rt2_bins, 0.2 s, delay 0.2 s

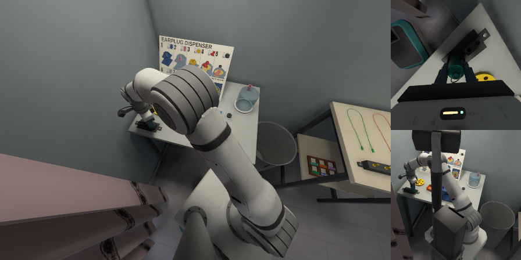R 108 618 51, 0 0 -100, 26 97 0, 36. Camera -26 191 656, 37 30 -88, 63 -78 0

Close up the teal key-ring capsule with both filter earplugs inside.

0 128 128 128 128 128 38 186
